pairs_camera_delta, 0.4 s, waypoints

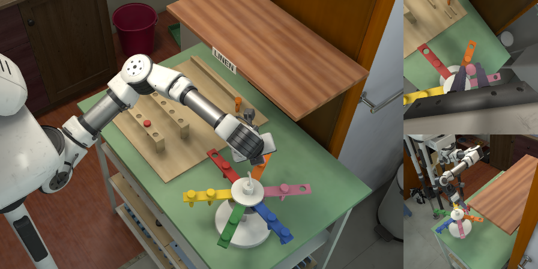R 159 50 1409, 26 15 95, 93 -30 -20, 23. Camera 1411, 1 -63 -77

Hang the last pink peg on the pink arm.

position x=+117 y=+36 z=-19 rotation rx=-6.8 ry=-4.4 rz=+21.4 grip=-23
